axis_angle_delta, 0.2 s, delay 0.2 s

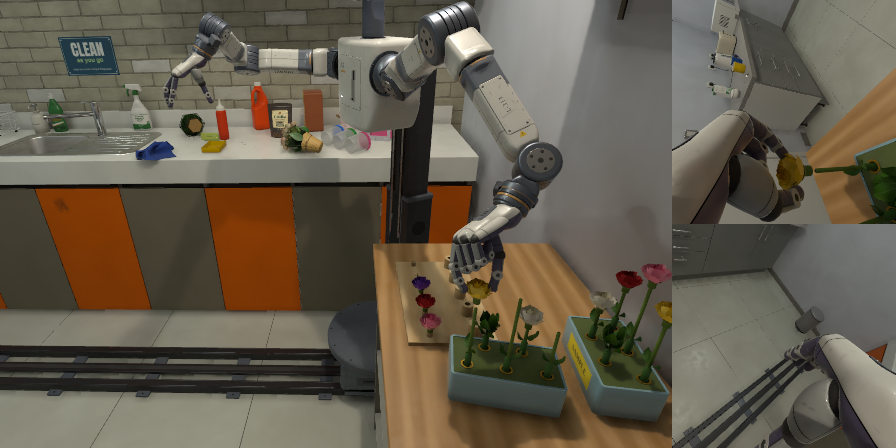R 617 -96 440, 0 0 -100, 100 0 0, 96, tips 15 -12 123, 21 106 124, 4 106 125, -13 107 122, -28 104 102. L 262 820 248, 16 44 -88, -94 33 0, 20, tips 15 -23 124, 15 -72 125, 6 -45 63, -10 -42 56, -22 -42 51. Camera 708 1282 670, -33 -83 -45, -92 38 -2

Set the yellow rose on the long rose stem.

right position: 0.0 0.0 0.0
left position: -0.1 0.0 -0.8; gripper: 0.5; thumb: 0.1 -1.4 -0.3; index: 0.2 1.4 -0.3; middle: 0.0 0.0 0.0; ring: 0.0 0.1 0.1; little: 0.1 0.0 0.0
